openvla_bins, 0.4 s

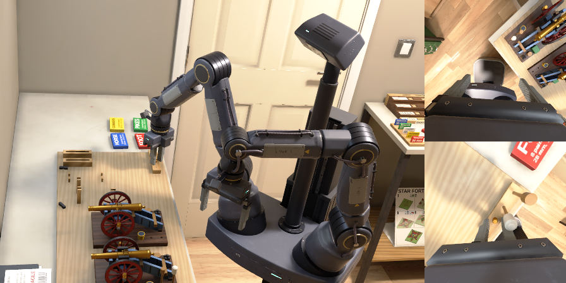R -202 66 2151, -14 85 50, 64 -31 71, 26. L 27 195 1574, -14 85 51, -83 -38 41, 110. Base. Camera 1208, 14 -85 -50

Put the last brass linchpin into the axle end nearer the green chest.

128 128 128 128 128 128 1 128 128 128 128 128 128 255 128 128 128
